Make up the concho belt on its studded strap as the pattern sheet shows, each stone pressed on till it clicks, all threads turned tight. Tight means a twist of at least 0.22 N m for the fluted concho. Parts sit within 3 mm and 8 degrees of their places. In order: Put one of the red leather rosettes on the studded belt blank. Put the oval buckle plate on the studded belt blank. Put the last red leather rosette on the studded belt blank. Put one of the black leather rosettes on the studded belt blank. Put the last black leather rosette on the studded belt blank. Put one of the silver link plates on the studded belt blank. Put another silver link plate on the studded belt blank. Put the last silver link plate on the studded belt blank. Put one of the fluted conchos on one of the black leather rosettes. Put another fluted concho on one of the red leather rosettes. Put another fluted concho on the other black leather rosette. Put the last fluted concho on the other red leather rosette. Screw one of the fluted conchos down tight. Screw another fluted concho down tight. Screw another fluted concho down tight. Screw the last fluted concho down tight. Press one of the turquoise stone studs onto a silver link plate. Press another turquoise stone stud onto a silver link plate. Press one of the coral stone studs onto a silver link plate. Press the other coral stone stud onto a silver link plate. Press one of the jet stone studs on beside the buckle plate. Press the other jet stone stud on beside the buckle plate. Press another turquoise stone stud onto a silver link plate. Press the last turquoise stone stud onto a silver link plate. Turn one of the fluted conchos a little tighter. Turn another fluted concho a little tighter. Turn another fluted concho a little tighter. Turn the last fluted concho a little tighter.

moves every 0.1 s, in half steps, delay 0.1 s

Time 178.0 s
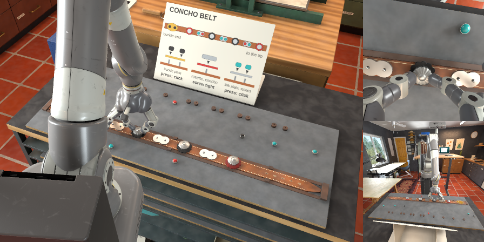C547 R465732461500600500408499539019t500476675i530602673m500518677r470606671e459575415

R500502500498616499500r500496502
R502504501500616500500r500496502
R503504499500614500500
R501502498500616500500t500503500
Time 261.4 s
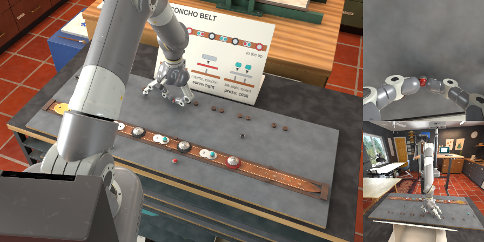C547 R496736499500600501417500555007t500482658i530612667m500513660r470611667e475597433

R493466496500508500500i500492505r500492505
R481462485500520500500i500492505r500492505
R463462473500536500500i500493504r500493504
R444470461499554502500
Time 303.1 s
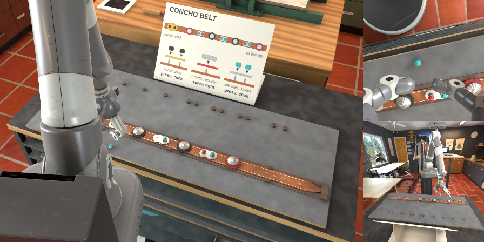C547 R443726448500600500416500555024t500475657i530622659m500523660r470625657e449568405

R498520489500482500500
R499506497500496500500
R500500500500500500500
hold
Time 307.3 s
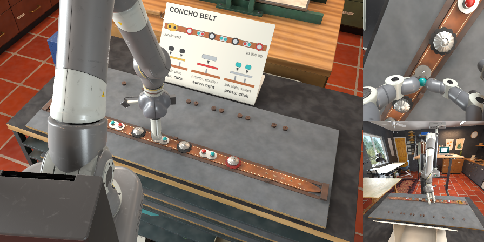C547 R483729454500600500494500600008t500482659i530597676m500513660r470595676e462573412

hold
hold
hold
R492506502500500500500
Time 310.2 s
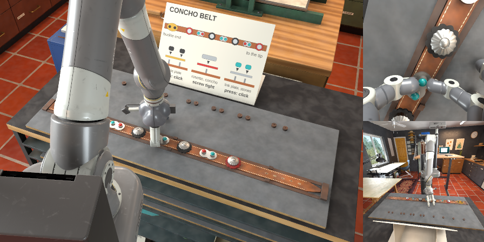C547 R482736454500600504499496600012t500480657i530594676m500515659r470595676e465576416

R497470501t500489501i500520489m500513501r500520489
R485468504500496500500i500520488r500519488
R473466511500494500500i500514491r500515489
R455464518498490499500t500498500i500511491m500502500r500511491
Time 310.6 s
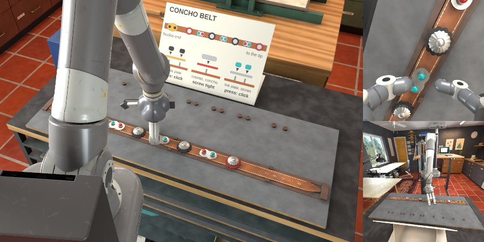C547 R480730455500600504498496600035t500469658i530612666m500528660r470613666e462573412

R437462526498486499500i500508494
R417476534500484500500i500505496r500504497
R402492538500482500500
R397500542500482500500
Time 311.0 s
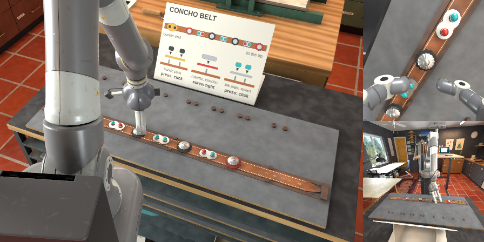C547 R467723460500600504488496599039t500467658i530624657m500530660r470624657e454569408

R395502543500482500500
R396500541500482500500
R400502539499484502500
R414518536501484503500
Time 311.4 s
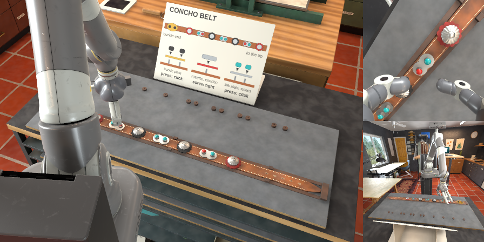C547 R444723469500600503474497597039t500467658i530624657m500530660r470624657e443572411

R430534530502484501500
R448536521502488501500
R465532513502492501500i500500499
R484530506
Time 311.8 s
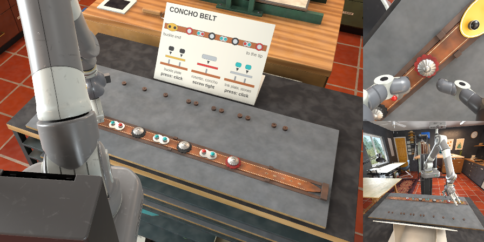C547 R428729476499600503464497593039t500467658i530624657m500530660r470624657e435578418

R496530502i500501499
R501526498
R501518498
hold
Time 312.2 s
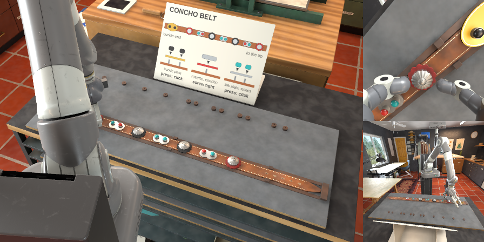C547 R426735476499600503462497593039t500467658i530625656m500530660r470624657e434582422

R502502501
hold
hold
Rt500505500m500496500
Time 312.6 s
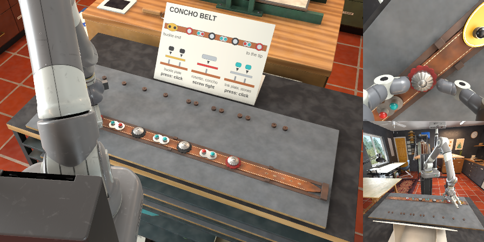C547 R426736477499600503462496593039t500467658i530625657m500530660r470624657e434583423

Rm500495500
R502500501t500505500m500495500
R502500501500502500500t500503500m500495500
R501500498500514500500t500499500m500495500
R500500500500528500500t500498500m500495500
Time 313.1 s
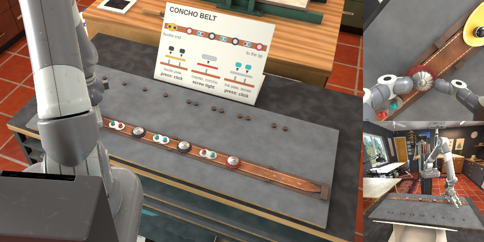C547 R426736477499600503463496593029t500472658i530625657m500525660r470624657e434583423

R500500500500536500500m500495500
R502500501500536500500t500501499m500498499
R501500498500536500500t500507497i500495504m500490495r500498502
R501500498500536500500t500513494i500493506m500482489r500494505e473504494
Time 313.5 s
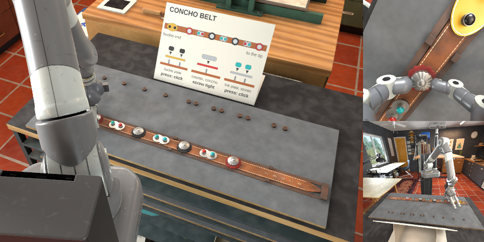C547 R426736477499600504486496599027t500470658i530625657m500521661r470624657e431583422

R501500498500536500500t500517492i500493506m500475485r500491508
R500500500500536500500i500492506r500492507
R500500500500536500500t500518492i500492506m500473484r500492506
R500500500500536500500i500492506r500493505
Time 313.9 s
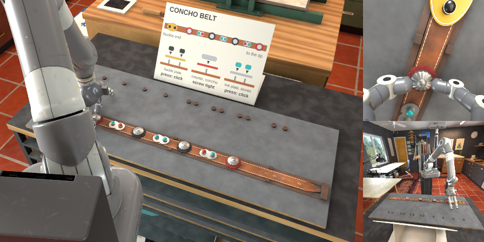C547 R426736477500600504515496599027t500471658i530617664m500522661r470617664e426584421

R500500500500536500500i500492505r500495503
R500500500500536500500i500492505
R500500500501536498500i500492505r500502499
R500502500501536498500i500492504
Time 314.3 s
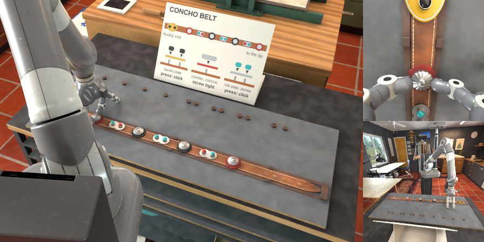C547 R426736477501600503541497591027t500472659i530607670m500522661r470604673e422585420

R500502500500536500500
R500502500500536500500
R500502500500536500500i500496502r500501499
R500502500500538500500
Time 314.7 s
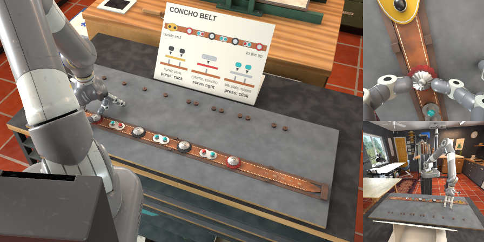C547 R426736476502600502564497576027t500472659i530598675m500522661r470607671e418586419

R500502500501538498500
R500500500501536498500
R500502500500536500500
R500502500500536500500
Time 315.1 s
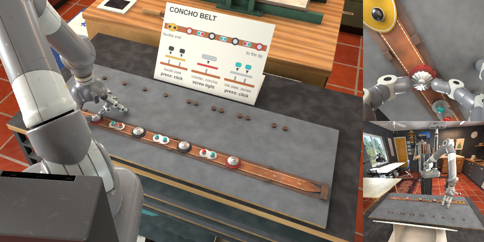C547 R427736476503600502583496556027t500472659i530595676m500522661r470603673e414587418

R500502500500524500500
hold
hold
R500500500500500500500
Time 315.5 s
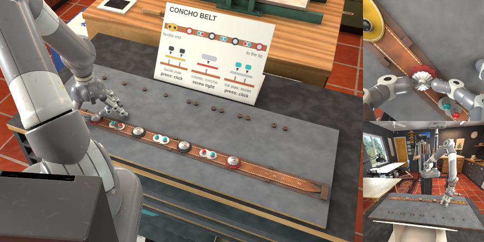C547 R427736476503600501591497542027t500472659i530595676m500522661r470603674e412588418

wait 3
Rt500515492i500499500m500476486
Rt500506497m500489495r500502499
Rt500499500i500501500m500501500r500501500
Rt500498500i500501500m500502500
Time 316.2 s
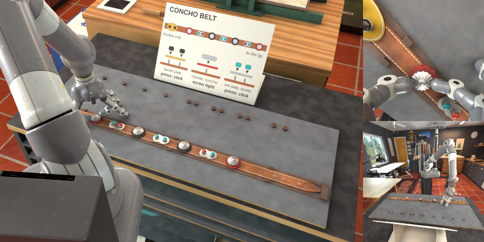C547 R427736476503600501590497543027t500472659i530594676m500522661r470603674e412588418

Rt500496500m500504500
Rt500494500i500505497m500507500r500504498
Ri500516491m500507499r500513492
Rt500498499i500519489
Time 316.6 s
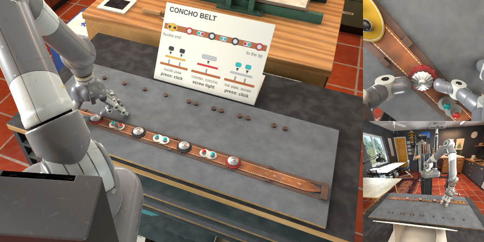C547 R427736476503600501591497542036t500468658i530598675m500527661r470605672e412588418

Ri500518488r500509493
Ri500514490r500506495
Ri500510492r500505496
R500496500r500507495
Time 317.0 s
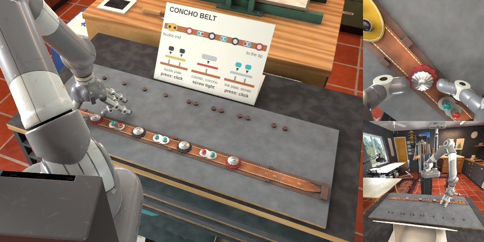C547 R427736476503600501591497542041t500466657i530620661m500531660r470614666e412588418

R500488500500502500500t500501501
R502478501i500501499r500505495
R503472499t500501500r500506494
R509464497500488500500
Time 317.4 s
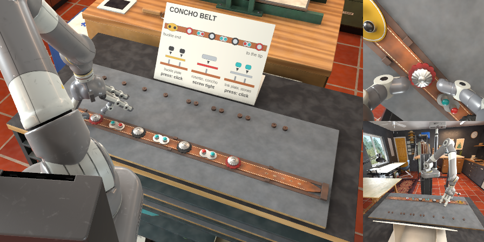C547 R427733476503600501591497541040t500467658i530624657m500531660r470620661e412586416

R520458492500472500500
R539462485500452500500
R553470478500432500500
R569482472498420499500
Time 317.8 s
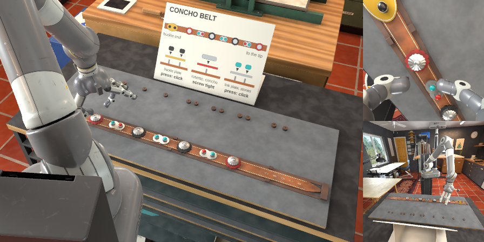C547 R433725474502600503576496565040t500467658i530625657m500531660r470624657e418579412

R583492466498416499500
R591498464500414500500
R591500464500414500500
R580510467498418499500
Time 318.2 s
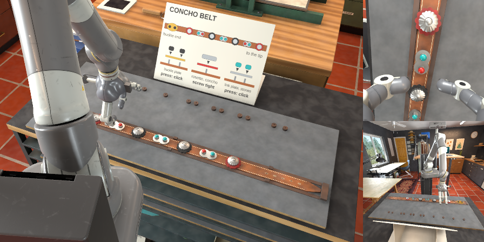C547 R451723467501600504521496598040t500467658i530625657m500531660r470624656e437572410

R565522474498422499500
R548534482500438500500
R535540487500456500500
R518540491500476500500
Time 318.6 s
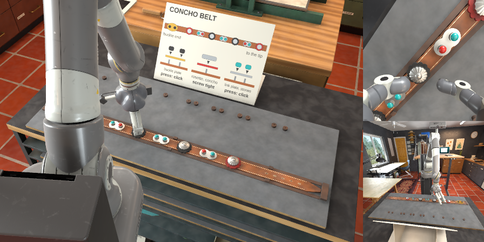C547 R464728462499600504468496595040t500467658i530625657m500531660r470624656e453572412

R505534496
R500526500
R500518500
R500510500
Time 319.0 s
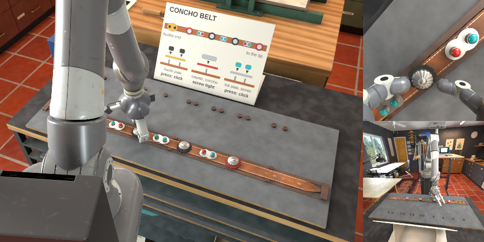C547 R465735461499600503461496592040t500467658i530625657m500531660r470624656e457576417

hold
hold
Rt500503500m500497500
Rt500505500m500495500
Rm500495500
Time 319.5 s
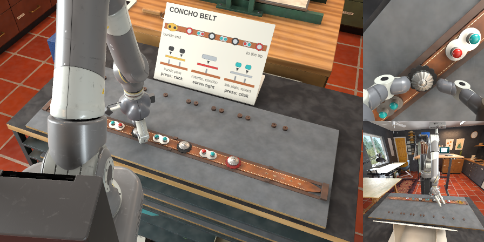C547 R465736461499600504462496592037t500469658i530625657m500529660r470624656e457577418

Rt500504500m500495500
Rt500503500m500495500
Rt500498500m500495500
Rm500495500
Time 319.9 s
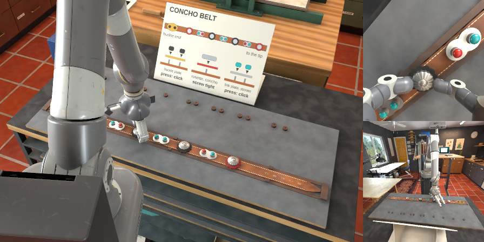C547 R465736461499600504462496592028t500472658i530625657m500523660r470624656e457577418

Rt500501499m500497499r500500501
Rt500508497i500496503m500488494r500498502
Rt500514494i500493506m500480488r500493506
Rt500516492i500493506m500476485r500490508
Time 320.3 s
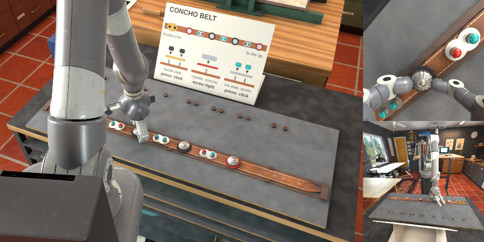C547 R465736461499600504462496592027t500471658i530622659m500522661r470623659e457577418

R500500500500512500500i500492506r500492506
R502500501500528500500t500518491i500492506m500474484r500496503
R502500501500536500500i500492506r500498501
R502500501500536500500i500492505
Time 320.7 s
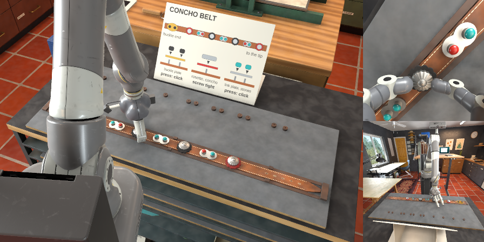C547 R465736461499600503475497597027t500472658i530613666m500522661r470608670e456577418

R502500501500536500500i500492505r500501499
R502500501500536500500i500493504
R502500501500536500500i500493504r500504497
R502500501502536501500
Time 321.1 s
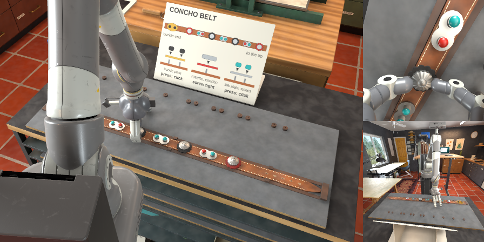C547 R466736461500600503502497600027t500472658i530604672m500522661r470603673e452578419

R502500501502538501500i500495502
R502500501500538500500
R500500500500536500500i500497501
R500500500501536498500i500497501e472504503
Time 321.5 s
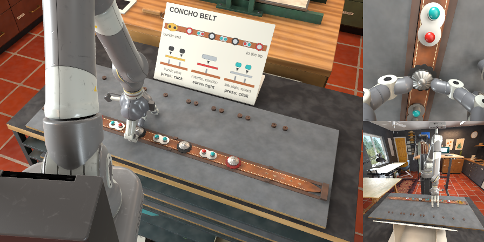C547 R466736461501600503530497595025t500472658i530598675m500521660r470602674e449578419

R500500500501536498500
R500500500500536500500
R500500500500538500500
R499500502500538500500
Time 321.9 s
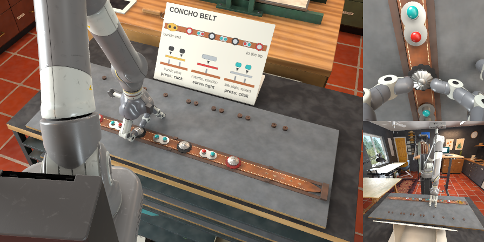C547 R466736461502600503555497584025t500473658i530595676m500521660r470602674e444579420

R499500502500538500500
R499500502500538500500
R499500502501538498500
R499500502501538498500
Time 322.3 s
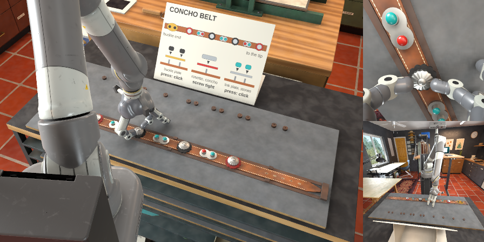C547 R466736461502600502575497566025t500473658i530595676m500521660r470602674e440580420

R499500502500530500500
R499500502500520500500
R499500502500516500500
R499500502500516500500
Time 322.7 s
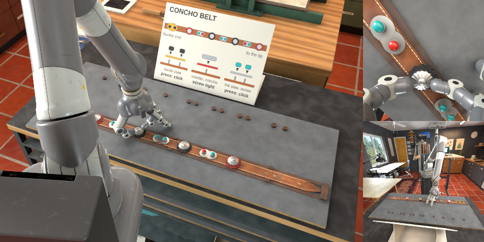C547 R466736460503600501586497551025t500473658i530595676m500521660r470602674e436580421

R499500502500516500500
R500500500500498500500
hold
hold
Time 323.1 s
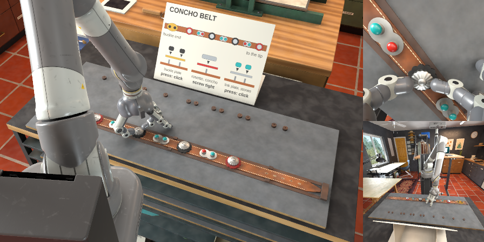C547 R466736461503600501587497549025t500473658i530595676m500521660r470602674e436581421

hold
hold
Rt500513493m500480489r500505497
Rt500505498m500493497r500502499
Rt500499500m500501500r500501500
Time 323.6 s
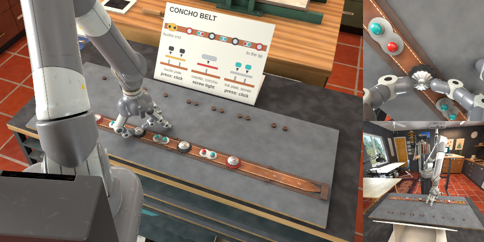C547 R466736460503600501587497549025t500473658i530595676m500521660r470602674e436581421

Rt500498500m500502500r500499500
Rt500496500m500504500
Rt500493500i500507497m500508500r500505497
Rt500495500i500516491m500508500r500513492
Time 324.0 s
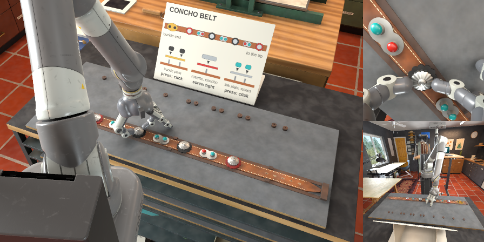C547 R466736461503600501587497549030t500470658i530595676m500523661r470602674e436581421

Ri500517490r500515490
Rt500499500i500516490
Rt500501500i500512491r500506495
Rt500501500i500511492r500506495
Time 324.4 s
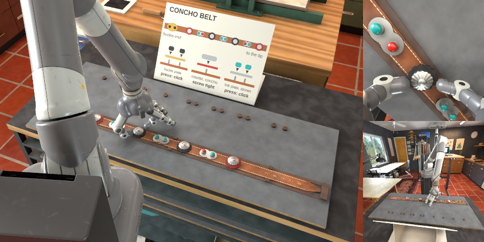C547 R466736461503600501587497549040t500466658i530615664m500530661r470616664e436581421

R500494500
R500486500i500504497
R500478500i500501499r500505496
R503470499501498498500r500505496
